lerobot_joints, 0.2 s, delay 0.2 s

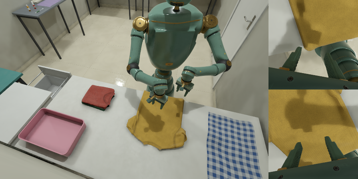R joints 52 14 -42 81 95 -140 -48, 519 -127 143, 1 1 -100, -61 -79 -2, 56. L joints 60 22 -72 104 103 -126 75, 401 65 130, 0 1 -100, -70 -72 -1, 56. Torso joints 387. Base. Camera 1036 -254 964, -62 -3 -78, -1 100 -3
{"right_j1.pos": 52.4, "right_j2.pos": 13.6, "right_j3.pos": -42.1, "right_j4.pos": 81.3, "right_j5.pos": 94.6, "right_j6.pos": -139.7, "right_j7.pos": -48.4, "right_grip.pos": 51, "left_j1.pos": 59.7, "left_j2.pos": 21.8, "left_j3.pos": -72.2, "left_j4.pos": 104.3, "left_j5.pos": 103.4, "left_j6.pos": -125.8, "left_j7.pos": 74.5, "left_grip.pos": 51, "t1.pos": 387.3, "forward.pos": 0.0, "left.pos": 0.0, "turn_left.pos": 0.0}

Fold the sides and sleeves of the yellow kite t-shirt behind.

{"right_j1.pos": 52.4, "right_j2.pos": 13.5, "right_j3.pos": -42.2, "right_j4.pos": 81.3, "right_j5.pos": 94.6, "right_j6.pos": -139.7, "right_j7.pos": -48.3, "right_grip.pos": 51, "left_j1.pos": 59.7, "left_j2.pos": 21.9, "left_j3.pos": -72.1, "left_j4.pos": 104.3, "left_j5.pos": 103.4, "left_j6.pos": -125.8, "left_j7.pos": 74.5, "left_grip.pos": 51, "t1.pos": 387.3, "forward.pos": 32.6, "left.pos": -50.1, "turn_left.pos": 12.7}
